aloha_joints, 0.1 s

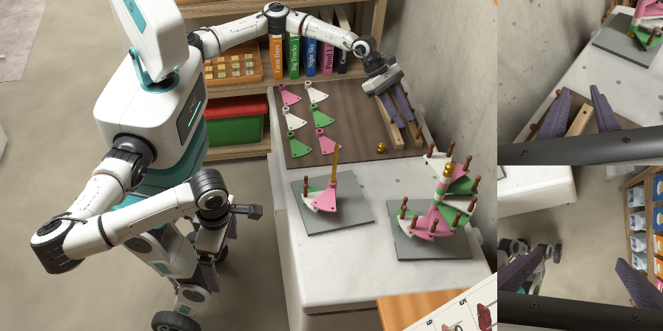R joints -7 111 29 114 -62 99 -147, 338 -380 254, 0 0 -100, 0 -100 0, 128. L joints 89 49 -92 67 -73 43 -23, 713 282 131, 60 -40 -69, -55 -83 0, 36. Torso joints 360. Base. Camera 603 -910 1248, -21 62 -76, 96 26 -6
[1.547, 0.853, -1.611, 1.177, -1.281, 0.745, -0.393, 0.28, -0.122, 1.944, 0.507, 1.990, -1.074, 1.736, -2.561, 1.00, 0.360, 0.000, 0.000, 0.000]

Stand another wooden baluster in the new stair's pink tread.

[1.517, 0.809, -1.592, 1.044, -1.266, 0.728, -0.426, 0.28, -0.121, 1.943, 0.507, 1.990, -1.074, 1.737, -2.560, 1.00, 0.360, 0.000, 0.000, 0.000]
